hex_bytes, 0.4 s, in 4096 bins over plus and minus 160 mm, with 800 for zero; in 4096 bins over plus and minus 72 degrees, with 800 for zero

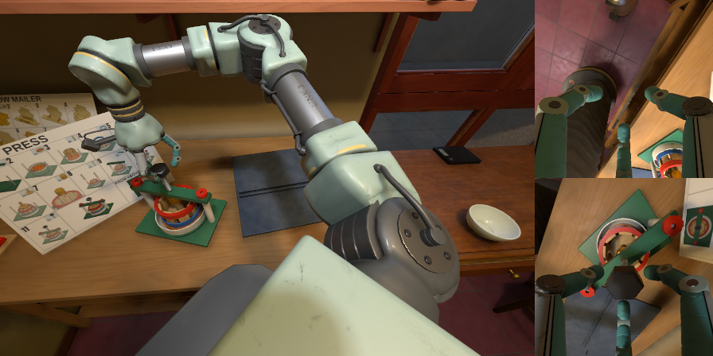R -280 355 375, 0 100 0, -14 0 99, 57, tips 0 -36 146, 32 19 146, -32 18 146. L -530 365 -11, 0 100 0, -86 0 51, 60, tips 0 38 147, 33 -19 147, -33 -19 146. Base. Head -49 46. Camera 584, 0 72 69, 100 0 0

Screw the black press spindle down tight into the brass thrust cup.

8077FC7F6800800800BF880088E8007827B37FF8827B6804800800800800800800935800800800800800800800800800800800800800800
